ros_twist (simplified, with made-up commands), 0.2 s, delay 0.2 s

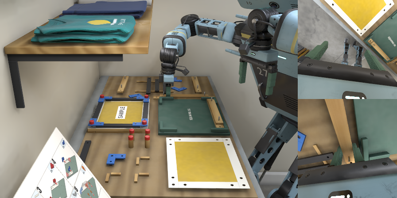R 385 -397 27, 0 1 -100, 47 88 1, 29. L 396 174 276, 0 0 -100, 0 -100 0, 110. Base. Camera 1154 918 655, -41 -82 -39, -89 45 -1

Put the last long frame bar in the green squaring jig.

right_twist: {linear: {x: 0.015, y: 0.024, z: 0.188}, angular: {x: 0.00, y: -0.01, z: 0.39}}
right_gripper: {position: 0.000}
left_twist: {linear: {x: 0.000, y: 0.000, z: 0.000}, angular: {x: 0.00, y: 0.00, z: 0.00}}
left_gripper: {position: 0.110}
cmd_vel: {linear: {x: 0.000, y: 0.000}, angular: {z: 0.00}}
